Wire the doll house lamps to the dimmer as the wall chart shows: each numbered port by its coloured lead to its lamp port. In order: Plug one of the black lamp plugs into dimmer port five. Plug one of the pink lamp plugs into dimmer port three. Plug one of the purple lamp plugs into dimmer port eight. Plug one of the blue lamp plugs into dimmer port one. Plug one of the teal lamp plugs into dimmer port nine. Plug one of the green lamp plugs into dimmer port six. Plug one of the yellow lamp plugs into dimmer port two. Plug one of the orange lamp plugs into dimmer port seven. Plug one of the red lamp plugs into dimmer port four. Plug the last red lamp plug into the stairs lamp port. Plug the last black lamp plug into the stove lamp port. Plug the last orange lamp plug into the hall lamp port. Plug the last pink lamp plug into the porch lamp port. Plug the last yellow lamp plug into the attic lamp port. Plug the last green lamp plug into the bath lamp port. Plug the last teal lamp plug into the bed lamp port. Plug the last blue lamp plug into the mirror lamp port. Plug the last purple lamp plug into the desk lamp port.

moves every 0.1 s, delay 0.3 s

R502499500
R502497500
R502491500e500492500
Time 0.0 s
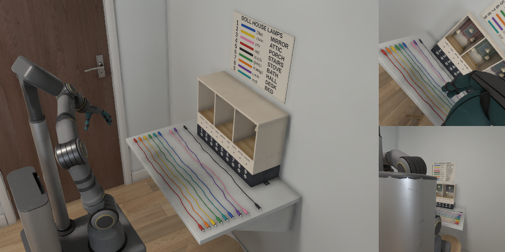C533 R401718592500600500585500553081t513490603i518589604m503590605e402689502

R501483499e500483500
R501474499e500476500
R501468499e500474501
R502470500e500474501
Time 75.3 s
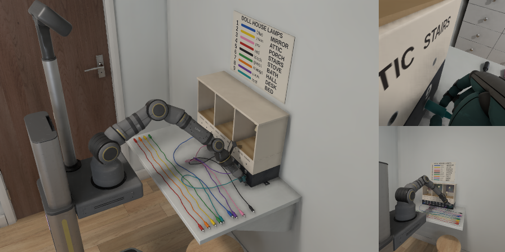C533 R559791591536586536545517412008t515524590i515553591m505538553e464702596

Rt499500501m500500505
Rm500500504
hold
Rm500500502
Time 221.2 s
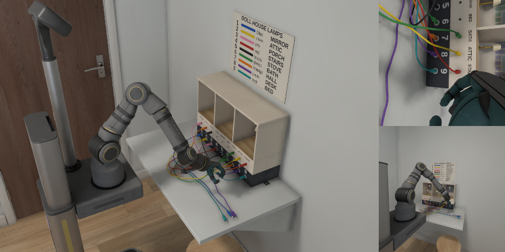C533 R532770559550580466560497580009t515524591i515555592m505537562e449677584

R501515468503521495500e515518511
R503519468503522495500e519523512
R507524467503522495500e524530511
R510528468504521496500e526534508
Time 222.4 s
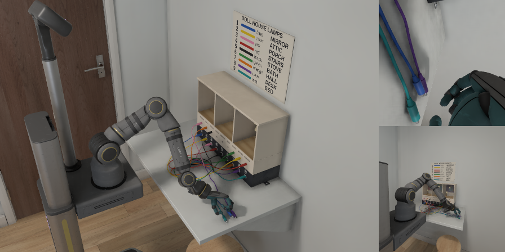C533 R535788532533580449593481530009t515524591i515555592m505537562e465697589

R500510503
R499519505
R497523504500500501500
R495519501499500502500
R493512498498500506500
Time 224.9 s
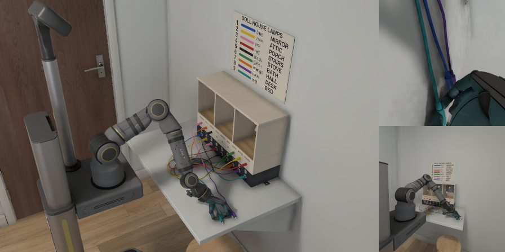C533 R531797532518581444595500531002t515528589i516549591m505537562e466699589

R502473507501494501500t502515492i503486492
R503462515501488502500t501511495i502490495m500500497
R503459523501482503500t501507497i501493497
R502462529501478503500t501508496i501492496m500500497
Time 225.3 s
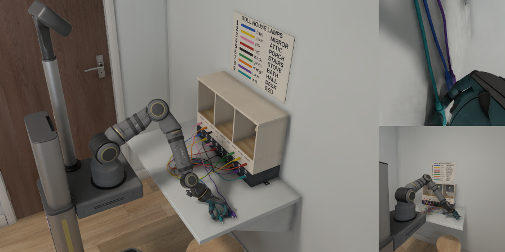C533 R531795533519581444595500532002t515528590i515549591m505537558e465695588

R501467532501477504500t502510495i502491495
R499474534500477504500t501512494i502489494m500500498e478474484
R497479536499477504500t502513492i503488492m500501498e480480489
R495484537499477504500t502515492i502486491e483485492
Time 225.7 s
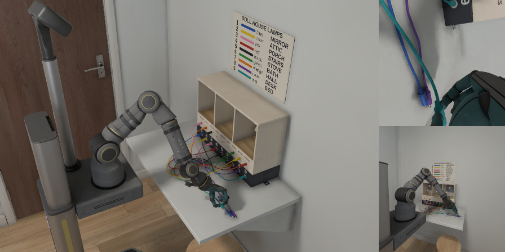C533 R532782541528582450586503552002t515528590i515548592m505537555e456681581

R494488538499477504500t503516491i502485490
R493490538499476504500
R493491539499476505500
R494490538499477505500
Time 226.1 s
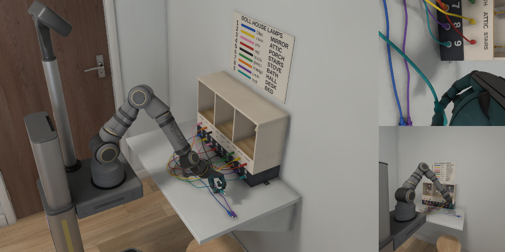C533 R531774556538583459565508576001t515529590i515548591m505538553e450675578

R494490538499477505500
R494490538499477504500t502514491i503487491
R494491538499477504500t501510494i502490494
R494490538499477504500t500507496i501493496
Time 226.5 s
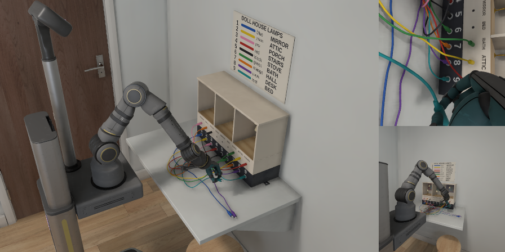C533 R529771568543585468544511589001t515529590i515548591m505538553e446673577

R494491538499477504500
R494490538499477504500
R494490538499476504500t501507497
R495491538499477505500
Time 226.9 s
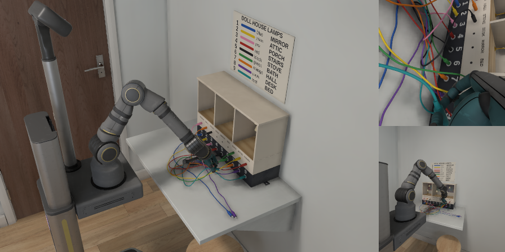C533 R527768582546586480517514598002t515529590i515548591m505538553e445672579

R497492539499477505500
R502497541499477504500
R508502543498478503500t501508496
R516511542498481503500t501510495i502491495
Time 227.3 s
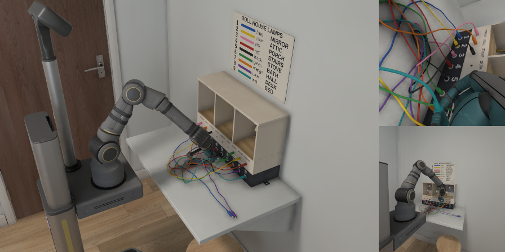C533 R525764596546588492488516598002t515529590i515548591m505538553e446674582

R522517539499484502500t501511494i502489493
R524521534499488501500t502513493i503488492
R524520528499491500500t502514492i502486491
R520515520500495500500t503516492i501485490
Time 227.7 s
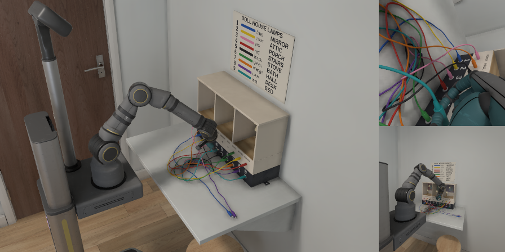C533 R530767613543590502460517590001t515529590i517548592m505538553e454682588

R515509512
R509503505t502516491
Rt502514492i503487491
Rt501509495i502491494
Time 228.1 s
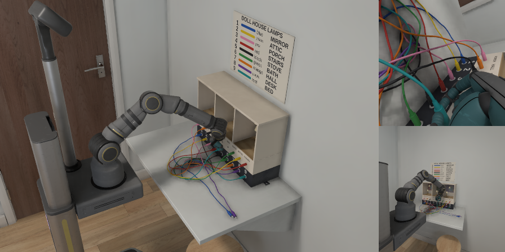C533 R537773621541591504453517586001t515529590i515548591m505538553e461693591

Rt500506497i501494496
R500500500
R500500500500499500500t501506497
R502500501498497502500
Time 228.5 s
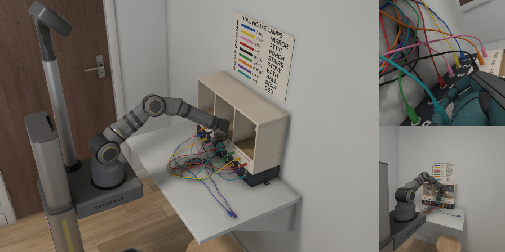C533 R538773621542591505453517587001t515529590i515548591m505538553e462693591

R505500502497495505500
R506501502496495505500
R506501503497496504500t501507497i502492496
R506500503t501509496i502491495
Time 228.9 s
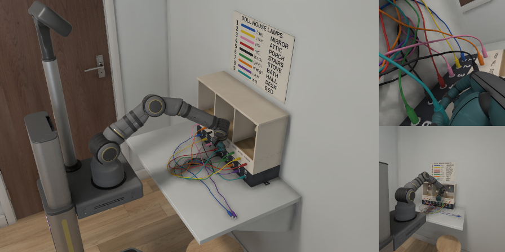C533 R538773622541591504451518585001t515529590i515548591m505538553e463696591

R506499503t500506497i501493496
R505500502
hold
Rt500508497i501492496
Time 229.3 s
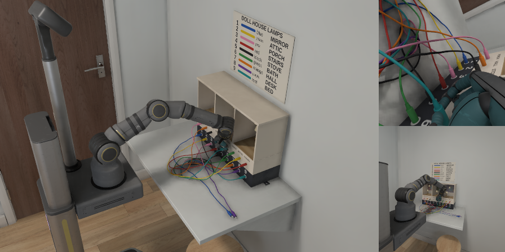C533 R540773623536593503447518583001t515529590i516548591m505538553e466701591

Rt500510496i502490495
Rt500512495i502489494
Rt501514493i503487492
R504499501500499500500t501516491i503485490
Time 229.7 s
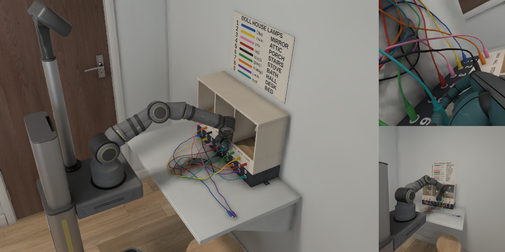C533 R541773623536593503447518583001t516529590i515548591m505538553e466701591

R506499503500498500500
R509499504
R510499504501499500500
R511499504
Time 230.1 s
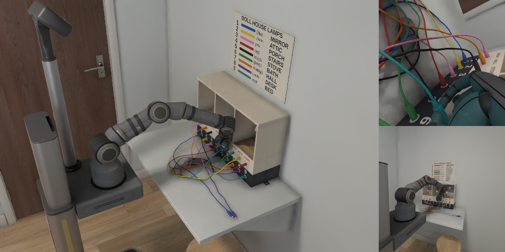C533 R541773623536593503446518582001t516529590i515548591m505538553e467703591

R511500503
hold
R508500501
R503500499
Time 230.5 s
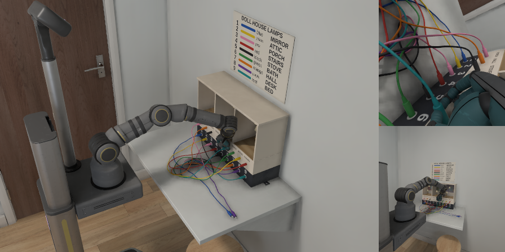C533 R543773624535593504445517581000t518530589i515548591m505538553e469706590

R498500497
R497500497
hold
Rt500512493i503486491
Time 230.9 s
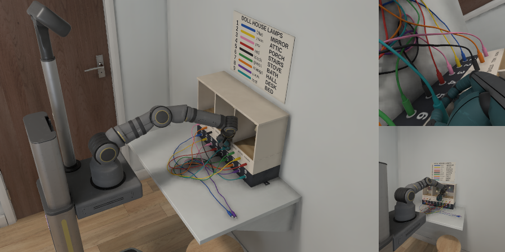C533 R543773624536593505445517582000t518531589i515548591m505538553e468705590

Rt500508496i502490494
Rt500505498i502493496
Rt500504498i501494497
Rt500502499i500498499
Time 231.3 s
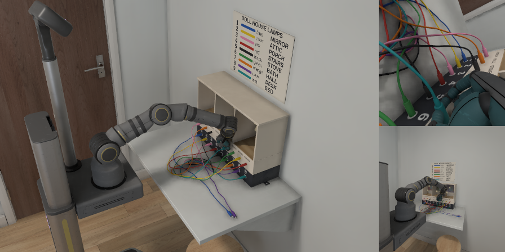C533 R542773624536593504445517582000t516530589i515548591m505538553e468704590

Rt500500499i499500500
Rt500499500i500501500
Rt500498500i500501500
Rt500498500i500502499
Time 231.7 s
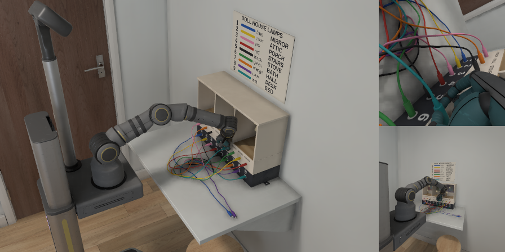C533 R542773623536593504445517582002t516529589i515550592m505538553e468704590

Rt500496500i500503499
Ri500503499
Rt500498500m500500502
Rt499499501m500499505
Ri500501501m500498506
Rm500499506
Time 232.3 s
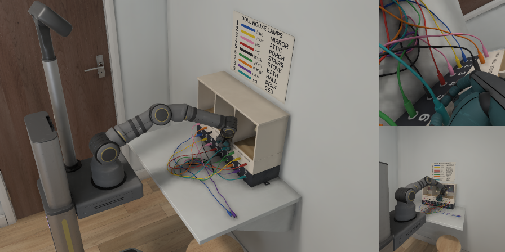C533 R542773623536593504445517582008t516525589i515553591m505538553e468704590

Rm500500505
hold
hold
R494488494500502499500m500500501
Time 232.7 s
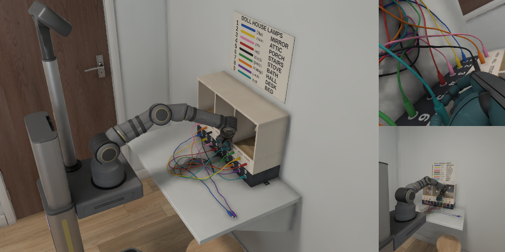C533 R542773623536593504445517582008t515525590i515555592m505536560e468704590

R489476487501505499500
R483472476502511497500
R481477466503516496500
R482484461504520495500
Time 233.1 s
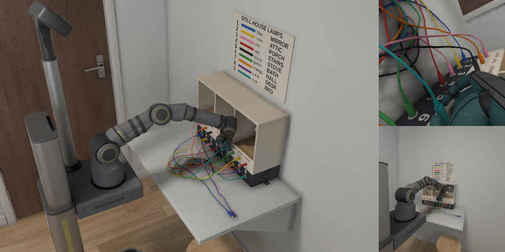C533 R541771623537593504446518582008t515525590i515555592m505536562e465699590

R484489459504522495500
R488494459504523495500
R491498460504523495500
R495502461504523495500
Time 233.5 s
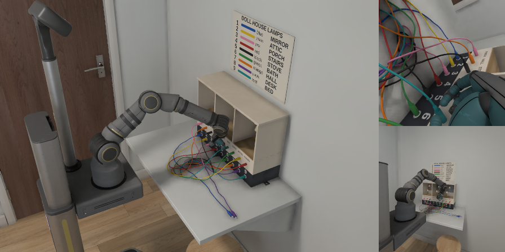C533 R535763611542591500464516592008t515524590i515555592m505536562e455683587

R498506461504523494500
R500508461504523494500
R501509461504523494500
R502510462504522494500
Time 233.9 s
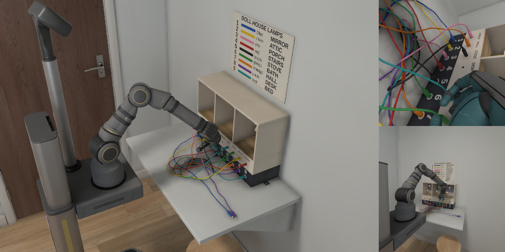C533 R533763597547588492492513599008t515524590i515555592m505536562e449676582

R502510462504522495500
R503510462504523494500
R503510463505523494500
R503510462505523494500
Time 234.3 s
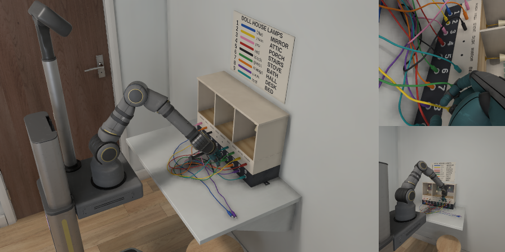C533 R533766583550585483520507598008t515524590i515555592m505536562e448674578

R503510462504523494500
R503510462504523494500
R504512462504523494500
R506515461504522494500e517514508
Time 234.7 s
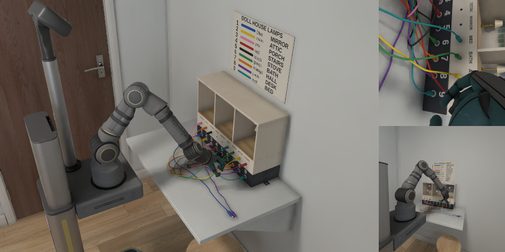C533 R534770570550583474547499588008t515524590i515555592m505536562e449674576

R509519460504522494500
R512525460504522494500
R515530460504521494500
R516531465503518495500
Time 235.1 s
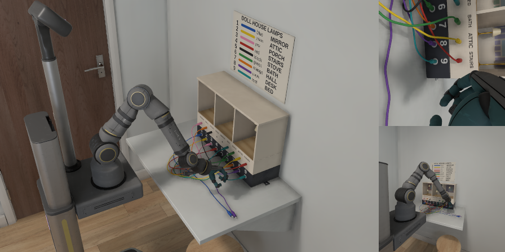C533 R535774556547581465569491572008t515524590i515555592m505536562e454678577

R515529471502515496500
R510519482501509497500
hold
hold
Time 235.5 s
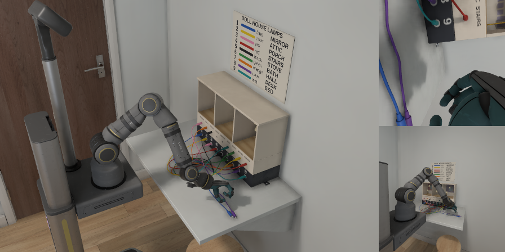C533 R540784542543580458583483553008t515524590i515555592m505536562e464689578

hold
hold
hold
hold
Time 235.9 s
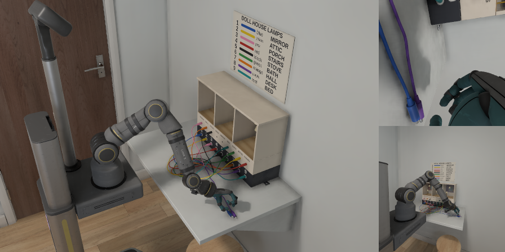C533 R542788539542579456586481548008t515524590i515555592m505536562e466692578

R500500501
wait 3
R499511502501501500500
R497520504
R495523502
R493518499499500502500
R490511495497500505500
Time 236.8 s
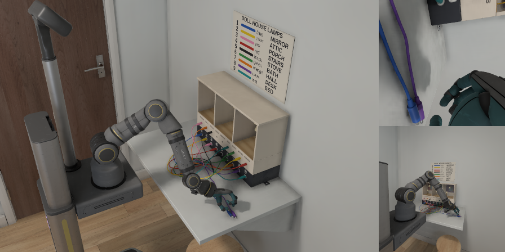C533 R541790539542579456586481547008t515524590i515555592m505536562e467694579

R489507494495500509500
R490505494493500512500
R492505495493500512500
R495503497495500509500
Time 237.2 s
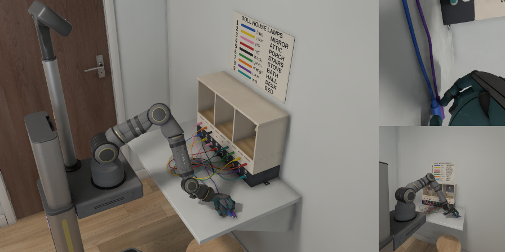C533 R538796539539580455587485548009t515524590i515555592m505536562e469697579

Rt500499501
Ri500499500
hold
hold
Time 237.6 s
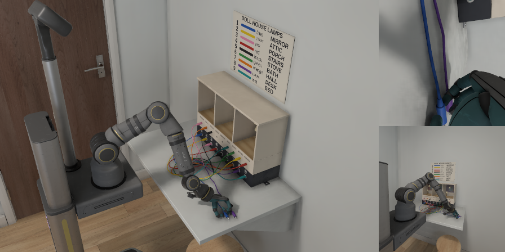C533 R536797537529581449588499548009t515525590i515556592m505536562e468695580

hold
Rt500501501i500497500
Rt500504500i501495500
hold
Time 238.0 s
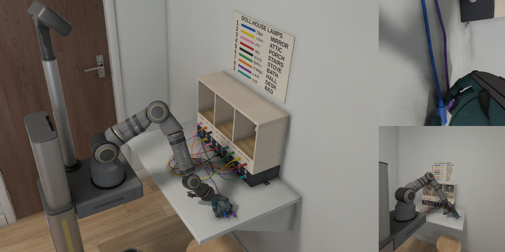C533 R535797537529581449588500548009t515525590i515556592m505536562e467695580

Ri500495500
Ri500495500
Rt500501500i500495500
Rt500499499i500498499
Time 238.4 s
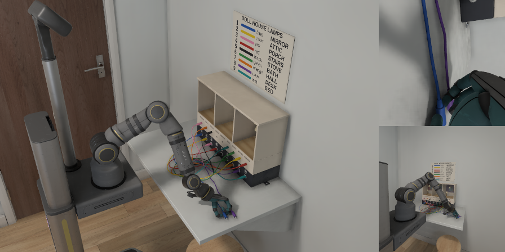C533 R535797537529581449588500548003t515528590i515552592m505536562e467695580

Rt501506496i502492495m500500498
Rt502513492i503487491m500500497
Rt502515492i503486492
R500500500t503516492i503485492m500500497
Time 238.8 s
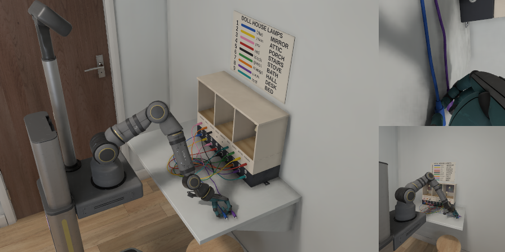C533 R535797537528581449588500548003t514527590i515550591m505536562e467695580

R500489503500498500500m500500497
R500476507500495501500
R501462516500489502500t501513493i502489494m500500497
R500456525501483503500t500509495i501493496
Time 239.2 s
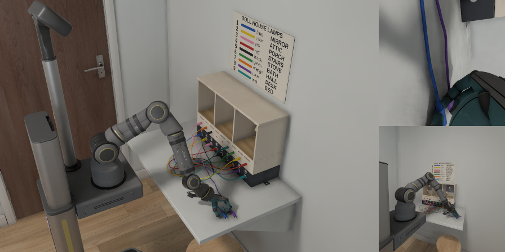C533 R535797537528581449588500548002t515528590i515548591m506536558e467694580

R498458533501479504500m500500498
R495464538500478504500t501510495i500492495m500500498
R493472541499477504500t502511494i502490494m500501498
R491479544499477504500t502513493i502488493e479483496
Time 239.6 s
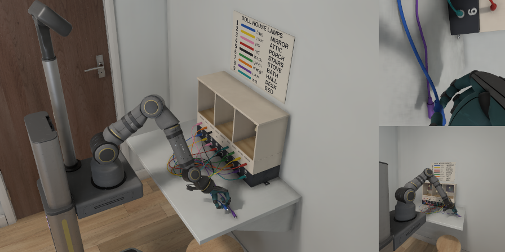C533 R535785544533582453580502560001t515529590i516548591m506536555e459682575

R489485546499477505500t502515492i502487492e483488500
R488488547499477505500t503516491i503486491
R488489546498477505500
R488489546498477504500t503517491i501484490
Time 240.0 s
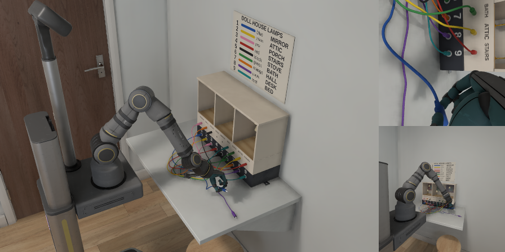C533 R533775561542583464557507582001t514529590i518548591m506537553e451674573

R488489546499477504500t503515491i503485491
R488490546499477505500t502511494i502489494m500501499
R488490546498477505500t502507497i501493497
R488490546498477505500i501492496
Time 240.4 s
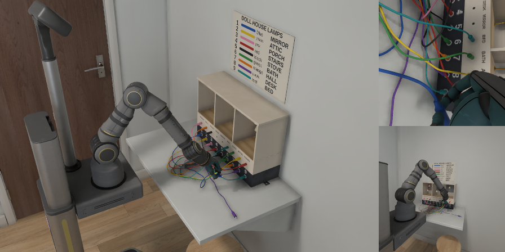C533 R529771577546585474532511594000t514530590i516548591m506537553e446672574

R488489546498477504500
R489489545499477504500
R489489546499477504500
R490491546498477505500
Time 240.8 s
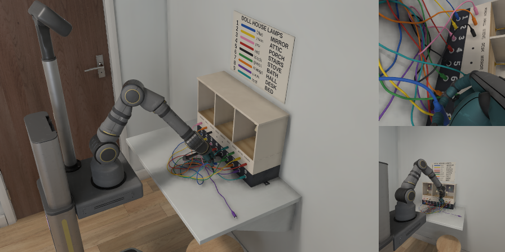C533 R525768592547587484508514599002t515529590i516548592m506538552e444671577

R495495548498477504500
R501501549498478504500
R510510547498482503500t501509495
R518517542499486502500t502511494i502490494
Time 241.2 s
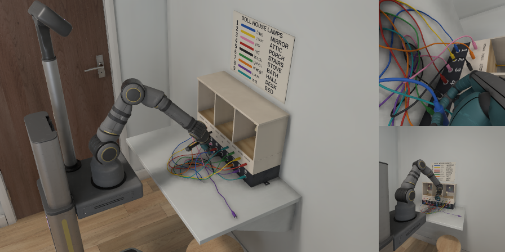C533 R521764609546589495479516596002t515529590i516548592m506538552e445673581

R522520536499490501500t502513493i502488493
R523520530500492501500t503514493i502487492
R519515521500495500500t503515491i501485490
R515509512t503517490i502484489
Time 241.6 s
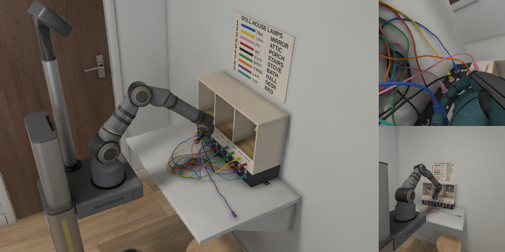C533 R525768625543590502458517589001t515529590i518548592m506538552e453682589

R509504506
Rt502516492i503486491
Rt502511495i502489494
Rt501507497i501493496
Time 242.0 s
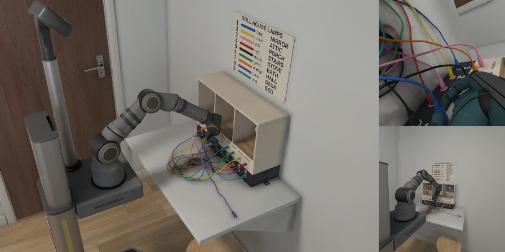C533 R532773632542591504453517587001t515529590i516548592m506538552e459690592

hold
hold
hold
R500499499
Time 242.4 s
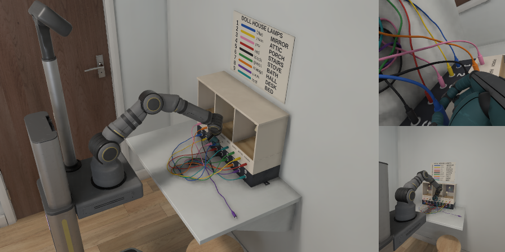C533 R532773633542591505453517587002t515529590i515548592m506538552e459690592

hold
R501499499
R501499499
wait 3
R501499500500495499500
R502499500501491499500
